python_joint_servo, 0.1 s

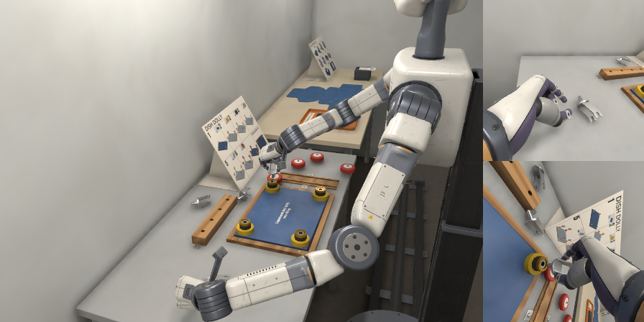R joints 47 24 -74 101 5 -102 53, 534 -137 113, 0 -51 -86, 100 0 0, 15, tips 15 25 124, 15 66 125, 6 45 63, -10 42 56, -22 42 51. L joints 16 44 5 49 98 -68 -31, 527 487 62, 3 -70 -71, -100 -4 0, 7, tips 15 -31 124, 16 -62 125, 7 -43 74, -10 -40 66, -21 -39 59. Torso joints 799. Base. Camera 88 1218 847, 35 -83 -44, -93 -37 -4
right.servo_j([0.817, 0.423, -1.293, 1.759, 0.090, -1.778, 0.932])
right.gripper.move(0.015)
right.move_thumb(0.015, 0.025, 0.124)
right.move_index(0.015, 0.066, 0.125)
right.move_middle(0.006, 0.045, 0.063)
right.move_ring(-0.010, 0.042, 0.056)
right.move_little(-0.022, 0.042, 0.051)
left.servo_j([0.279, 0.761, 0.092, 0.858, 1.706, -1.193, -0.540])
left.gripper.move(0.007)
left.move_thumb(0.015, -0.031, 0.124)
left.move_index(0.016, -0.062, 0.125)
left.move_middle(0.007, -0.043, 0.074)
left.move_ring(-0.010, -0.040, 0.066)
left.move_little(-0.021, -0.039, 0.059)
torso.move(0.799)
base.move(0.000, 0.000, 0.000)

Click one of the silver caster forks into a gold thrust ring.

right.servo_j([0.816, 0.420, -1.292, 1.756, 0.090, -1.781, 0.934])
right.gripper.move(0.000)
right.move_thumb(0.016, 0.045, 0.119)
right.move_index(0.018, 0.048, 0.120)
right.move_ring(-0.011, 0.042, 0.056)
right.move_little(-0.021, 0.041, 0.051)
left.servo_j([0.279, 0.761, 0.092, 0.857, 1.706, -1.193, -0.541])
left.move_middle(0.006, -0.044, 0.073)
left.move_little(-0.021, -0.040, 0.059)
